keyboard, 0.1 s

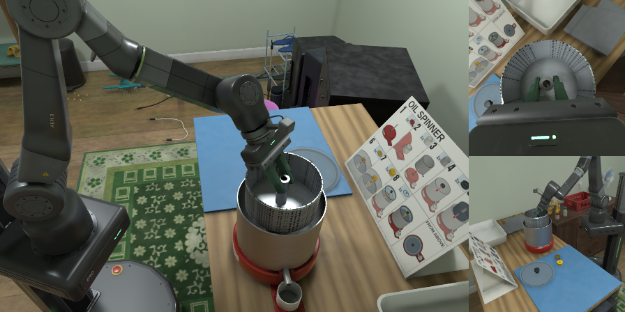R 108 589 518, 45 83 -33, -59 0 -80, 26. Base. Camera 1688, 0 70 72, 100 1 0

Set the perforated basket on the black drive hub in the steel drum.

> f2 x26
